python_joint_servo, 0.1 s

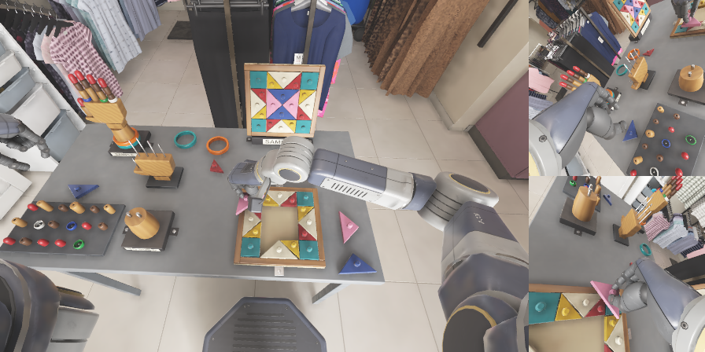R joints 24 62 -89 100 55 -59 13, 416 66 78, 0 0 -100, 45 90 0, 3, tips 15 32 124, 16 56 126, 6 44 65, -10 41 57, -22 41 52. L joints 84 71 -49 71 88 -100 -54, 411 528 221, 0 -1 -100, -82 58 0, 14, tips 15 -27 124, 15 -68 125, 7 -44 74, -10 -40 66, -21 -39 59. Torso joints 527. Base. Head 2 55. Camera 105 4 617, 57 2 -82, 3 -100 0
right.servo_j([0.418, 1.088, -1.556, 1.751, 0.954, -1.030, 0.229])
right.gripper.move(0.003)
right.move_thumb(0.015, 0.032, 0.124)
right.move_index(0.016, 0.056, 0.126)
right.move_middle(0.006, 0.044, 0.065)
right.move_ring(-0.010, 0.041, 0.057)
right.move_little(-0.022, 0.041, 0.052)
left.servo_j([1.465, 1.234, -0.848, 1.231, 1.528, -1.738, -0.941])
left.gripper.move(0.014)
left.move_thumb(0.015, -0.027, 0.124)
left.move_index(0.015, -0.068, 0.125)
left.move_middle(0.007, -0.044, 0.074)
left.move_ring(-0.010, -0.040, 0.066)
left.move_little(-0.021, -0.039, 0.059)
torso.move(0.527)
base.move(0.000, 0.000, 0.000)
head.move(0.033, 0.957)

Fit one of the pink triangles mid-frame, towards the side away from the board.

right.servo_j([0.544, 1.115, -1.584, 1.756, 1.228, -1.001, -0.179])
right.gripper.move(0.000)
right.move_thumb(0.017, 0.045, 0.120)
right.move_index(0.018, 0.045, 0.122)
right.move_middle(0.006, 0.045, 0.063)
right.move_ring(-0.010, 0.042, 0.056)
right.move_little(-0.022, 0.041, 0.051)
left.servo_j([1.465, 1.234, -0.848, 1.231, 1.528, -1.737, -0.942])
left.move_thumb(0.015, -0.026, 0.124)
